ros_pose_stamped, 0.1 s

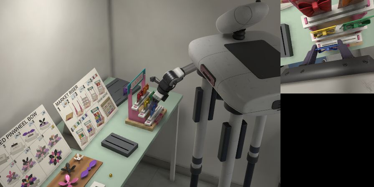R 535 261 918, 29 34 -90, 74 -67 -1, 59. Base. Camera -1135 778 2113, 81 -22 -54, -26 -97 0
pose: {position: {x: 0.5350, y: 0.2613, z: 0.9181}, orientation: {x: -0.890, y: -0.394, z: -0.207, w: 0.097}}
gripper: {position: 0.0588}
base: {forward: 0.0000, left: 0.0000, turn_left: 0.000}

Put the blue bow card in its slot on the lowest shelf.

pose: {position: {x: 0.5361, y: 0.2613, z: 0.9165}, orientation: {x: -0.889, y: -0.396, z: -0.210, w: 0.097}}
gripper: {position: 0.0491}
base: {forward: 0.0002, left: 0.0000, turn_left: 0.000}
